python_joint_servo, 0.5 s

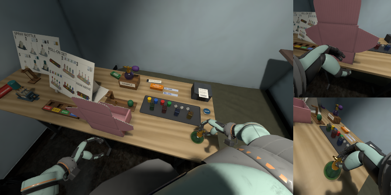R joints -45 22 32 131 87 -71 11, 184 -398 99, 7 34 -94, 99 -16 2, 9, tips 13 29 104, 20 51 105, 5 49 105. L joints 8 54 -47 137 28 -48 99, 295 75 137, -5 -72 -70, -100 7 0, 39, tips 12 -14 104, 20 -65 105, 5 -66 105. Torso joints 328. Base. Head -24 48. Camera 86 -33 653, 58 -27 -77, -41 -91 2
right.servo_j([-0.777, 0.378, 0.555, 2.284, 1.524, -1.245, 0.195])
right.gripper.move(0.009)
right.move_thumb(0.013, 0.029, 0.104)
right.move_index(0.020, 0.051, 0.105)
right.move_middle(0.005, 0.049, 0.105)
left.servo_j([0.133, 0.937, -0.822, 2.395, 0.493, -0.835, 1.722])
left.gripper.move(0.039)
left.move_thumb(0.012, -0.014, 0.104)
left.move_index(0.020, -0.065, 0.105)
left.move_middle(0.005, -0.066, 0.105)
torso.move(0.328)
base.move(0.000, 0.000, 0.000)
head.move(-0.421, 0.837)

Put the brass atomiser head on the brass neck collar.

right.gripper.move(0.011)
right.move_thumb(0.013, 0.027, 0.104)
right.move_index(0.020, 0.052, 0.105)
right.move_middle(0.005, 0.051, 0.105)
left.move_thumb(0.012, -0.013, 0.104)
left.move_middle(0.006, -0.065, 0.105)
head.move(-0.418, 0.836)
